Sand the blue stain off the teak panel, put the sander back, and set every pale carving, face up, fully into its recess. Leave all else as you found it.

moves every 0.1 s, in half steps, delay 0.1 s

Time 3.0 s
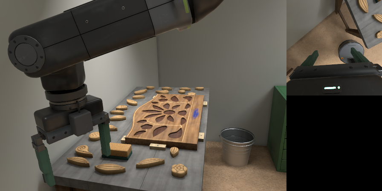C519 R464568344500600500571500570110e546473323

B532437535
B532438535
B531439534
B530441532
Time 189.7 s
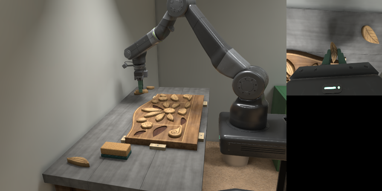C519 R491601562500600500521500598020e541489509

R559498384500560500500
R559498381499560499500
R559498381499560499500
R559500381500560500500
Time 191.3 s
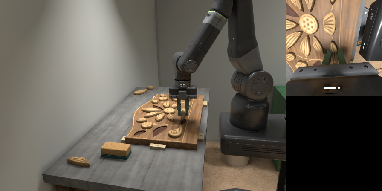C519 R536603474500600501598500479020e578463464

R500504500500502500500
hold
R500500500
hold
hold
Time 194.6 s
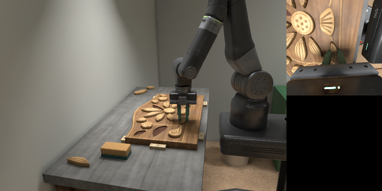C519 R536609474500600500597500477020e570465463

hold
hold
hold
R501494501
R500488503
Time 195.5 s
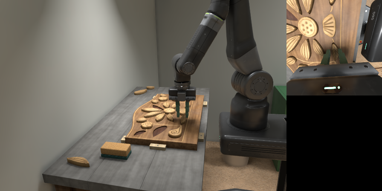C519 R535605478500600500597500474026e574464464

R478488602500530500500
R475496617503536500500
R474500627503538500500
R474500630501538499500
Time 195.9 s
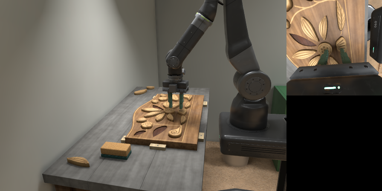C519 R530603500500600500588500453039e572465473

R472500632501538499500
R472500632503538500500
R472502632503538500500
R474500630501538501500
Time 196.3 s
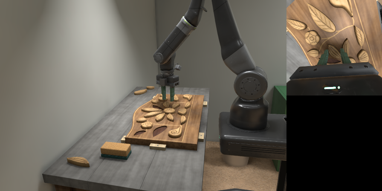C519 R524603528500600499572499430039e564469487

R472500629501540501500
R472500629503540500500
R471500630501538499500
R474500630501538499500
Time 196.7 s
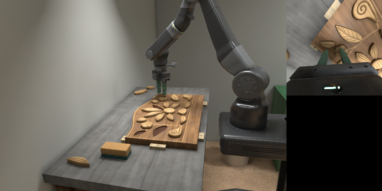C519 R518603556500600499548500413039e557476502

R475500629501538501500
R474498627501538501500
R474498627503538500500
R472500626503538500500
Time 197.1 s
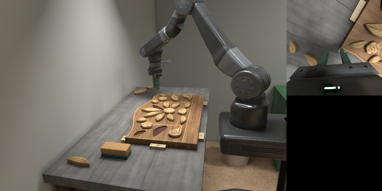C519 R512603584500600499522499402039e552488518

R472498626501538501500
R473498622501538501500
R476502613501534501500
R480506593503528500500
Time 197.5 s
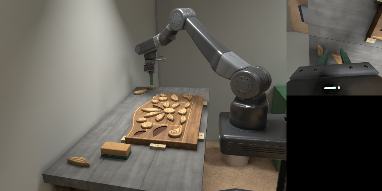C519 R506603611500600499494499400039e547504534

R486508566503520500500
R492508539501512501500
R497506516
R500504503
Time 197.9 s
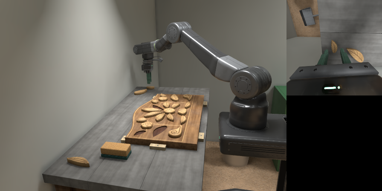C519 R503605624500600500481500402039e544520544

hold
hold
R500498497
hold
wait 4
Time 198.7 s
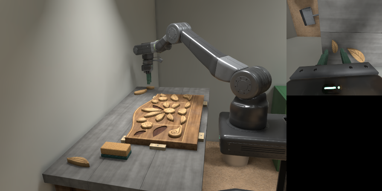C519 R503606624500600500481500402039e544521544

R501496496
hold
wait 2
R501506496
R503516494
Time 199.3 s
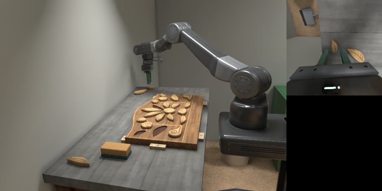C519 R503605624500600500481500402039e544520544

R501528493
R503534494500498500500
R501532496
R503522497500500500474
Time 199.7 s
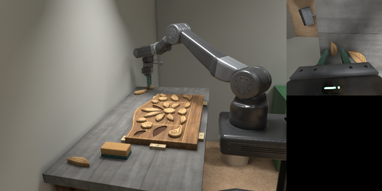C519 R503611623500600500482500402039e543522544

R501510499
hold
hold
R501496496
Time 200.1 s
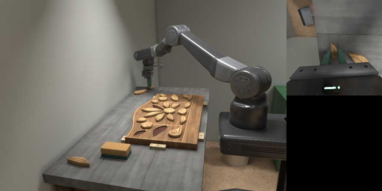C519 R503615623500600500482500402022e543523545

R501488496
R500478497
R501466499
R501456493500498500500
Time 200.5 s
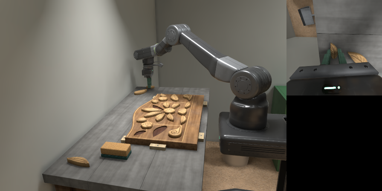C519 R503612623500600500482500402022e543522545

R501452482500488500500
R498456463500476500500
R495468437500460500500
R493478413500444500500
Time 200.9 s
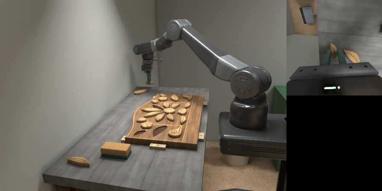C519 R503604619500600500490500400022e544515541

R492488393500432500500
R490496383500426500500
R490498380500424500500
R490498380499424499500
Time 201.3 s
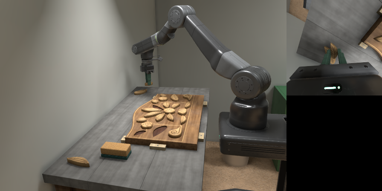C519 R501601598500600500537500407022e545500528

R490498380499424499500
R490498380500422500500
R490496380500422500500
R490496380499424499500
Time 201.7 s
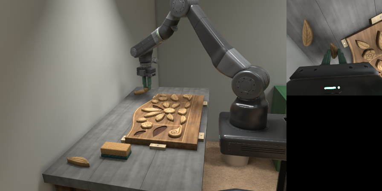C519 R499601572500600500582500443022e546488513

R490498380499424499500
R490500380499422501500
R493498380499422501500
R491498381499424499500
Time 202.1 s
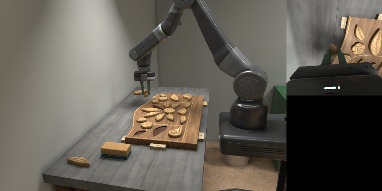C519 R496601547500600500600500497022e547481499

R490498380499424499500
R490500380500422500500
R491498381499422501500
R491498381497424500500
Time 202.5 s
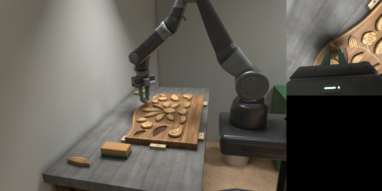C519 R494601521500600501585499552022e548476485

R490498383499424499500
R489500382500424500500
R491498381499424501500
R490498383499422501500
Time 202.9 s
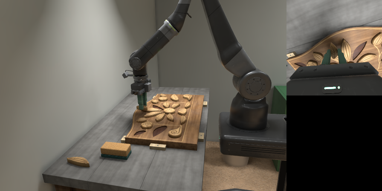C519 R492601496501600501543499590022e550474473

R490498383499422499500
R490500383499424499500
R492502393497430500500
R493504407499440501500
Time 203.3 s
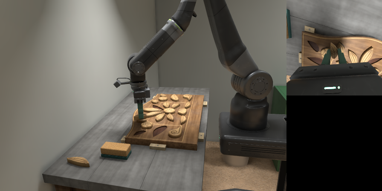C519 R490601470501600501486499599022e550473461

R495508431499456501500
R496512456500470500500
R499510480499486499500
R500506494
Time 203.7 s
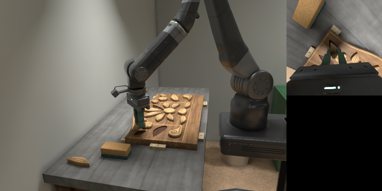C519 R488603455500600501453499588022e549475453

R500502500499500501500
R501500501
hold
hold
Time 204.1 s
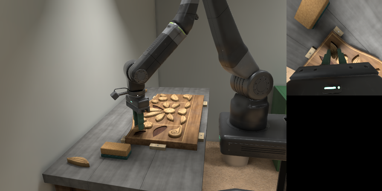C519 R488604454500600500451500587022e549475453

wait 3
R503500503
hold
hold
R501498501
hold
hold
